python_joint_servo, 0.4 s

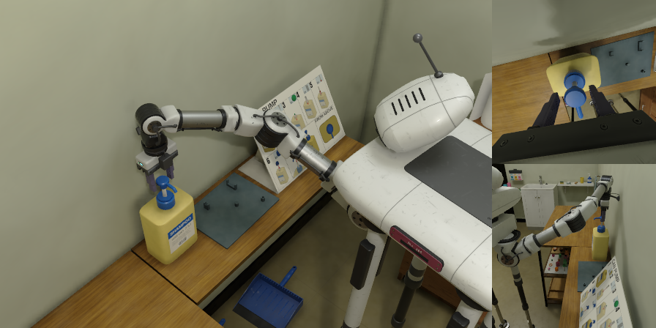R joints -14 116 -84 57 -70 109 -114, 660 427 291, -1 -1 -100, 16 -99 1, 56. Torso joints 527. Base. Camera -325 920 1377, 56 -46 -69, -64 -77 -1
arm.servo_j([-0.240, 2.025, -1.466, 0.992, -1.220, 1.906, -1.988])
arm.gripper.move(0.056)
torso.move(0.527)
base.move(0.000, 0.000, 0.000)

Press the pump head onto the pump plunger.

arm.servo_j([-0.255, 2.070, -1.448, 0.944, -1.204, 1.957, -2.002])
